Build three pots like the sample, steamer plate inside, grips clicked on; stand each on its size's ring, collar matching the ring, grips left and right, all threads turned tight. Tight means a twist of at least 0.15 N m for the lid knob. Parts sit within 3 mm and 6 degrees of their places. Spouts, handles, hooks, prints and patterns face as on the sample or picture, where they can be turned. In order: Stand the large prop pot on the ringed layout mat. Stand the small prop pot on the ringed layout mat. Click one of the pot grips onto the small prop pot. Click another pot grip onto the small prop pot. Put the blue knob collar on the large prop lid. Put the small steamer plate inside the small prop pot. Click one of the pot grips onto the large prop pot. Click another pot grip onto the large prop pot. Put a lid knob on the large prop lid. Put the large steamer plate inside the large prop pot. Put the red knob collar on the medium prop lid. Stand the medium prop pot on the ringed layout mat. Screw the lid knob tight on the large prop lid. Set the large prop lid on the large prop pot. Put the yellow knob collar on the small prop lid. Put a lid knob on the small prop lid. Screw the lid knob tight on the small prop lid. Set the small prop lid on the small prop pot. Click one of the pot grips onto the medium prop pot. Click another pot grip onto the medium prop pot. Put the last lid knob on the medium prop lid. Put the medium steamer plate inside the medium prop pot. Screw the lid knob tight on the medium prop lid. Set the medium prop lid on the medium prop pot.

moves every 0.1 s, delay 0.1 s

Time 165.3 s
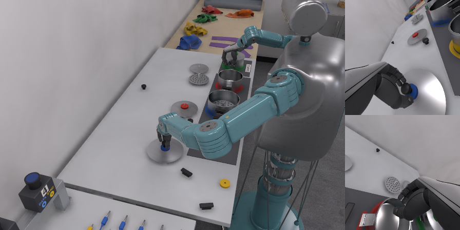C537 R576691626500600500429500571022t515528625i521566625m504565625e661664630 L489721497500600500540500408039t515480625i521426625m504427625e527645415

L499501499500464500500e507521499
L498499500500457501500
L499500500500450501500
L499499501500447501500
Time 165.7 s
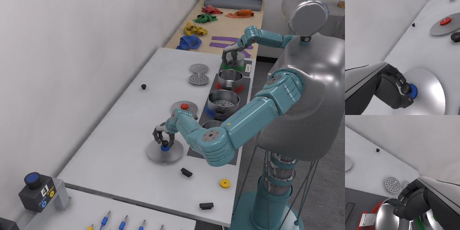C537 R576691626500600500429500571022t515528625i521566625m504565625e661664630 L489721496501600500581499441039t515480625i521426625m504427625e530652415

L499500501500447500500
L500500501500448500500
L500500500499456500500e490518537
L501501500499475500500
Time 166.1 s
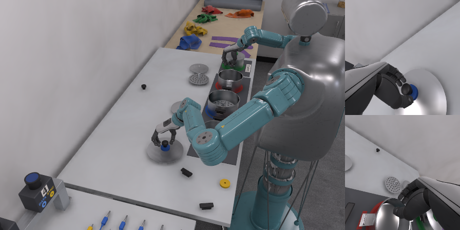C537 R576691626500600500429500571022t515528625i521566625m504565625e660664630 L489721497500600501599499513039t515480625i521426625m504427625e527664427

hold
L500500500499499500500
hold
hold
